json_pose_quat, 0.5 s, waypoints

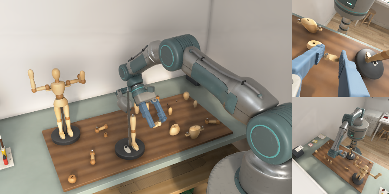R 547 185 72, -68 -24 -70, -34 94 0, 44. Camera -488 466 844, 83 -20 -51, -23 -97 0
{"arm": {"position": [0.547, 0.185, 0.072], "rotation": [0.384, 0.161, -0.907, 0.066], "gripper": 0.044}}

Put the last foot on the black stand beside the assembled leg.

{"arm": {"position": [0.537, 0.237, 0.249], "rotation": [0.356, 0.354, -0.853, 0.145], "gripper": 0.040}}
